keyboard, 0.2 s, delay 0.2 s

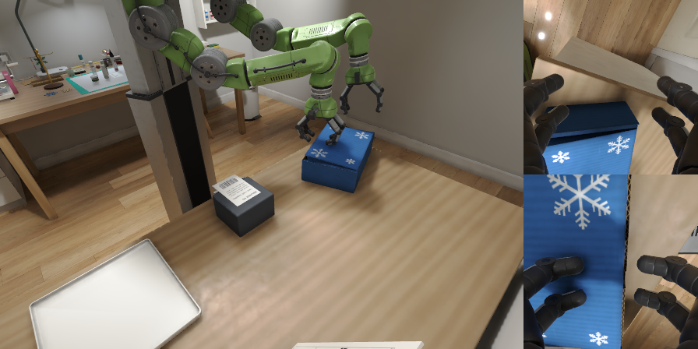R 160 472 808, 3 100 -2, -89 4 45, 46, tips 19 -31 131, 18 31 130, -18 31 130, -18 -33 131. L 330 433 958, 19 98 -10, 88 -21 -43, 92, tips 19 54 147, 18 -55 146, -18 -54 147, -18 55 147. Base. Camera 554, -3 59 81, 100 6 0

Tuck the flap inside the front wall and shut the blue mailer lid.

R> a4 f6 i1 j1 L> a3 w2
